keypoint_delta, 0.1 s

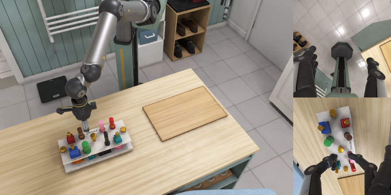R -255 931 672, -2 100 3, -27 -3 96, 30, tips 0 -25 145, 23 103 129, 0 24 146, -23 102 129. L 458 807 1401, 0 100 0, -24 0 -97, 126, tips 0 76 145, 23 -74 147, 0 -74 147, -23 -74 147. Base. Camera 1122, 0 75 66, 100 0 0

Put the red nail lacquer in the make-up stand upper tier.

R539492500500499496498499504t500500500i500500500m500500500r500500501 L500500500 B500500500
